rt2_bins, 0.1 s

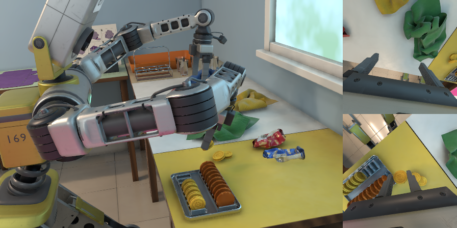R 419 -48 82, -30 19 -94, 43 90 4, 36. L 490 309 180, -14 0 -99, 4 -100 0, 110. Base. Camera 194 -941 514, 13 93 -35, 98 -17 -7

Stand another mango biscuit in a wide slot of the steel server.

0 124 123 129 110 117 112 179 128 128 128 128 128 128 0 128 128 128
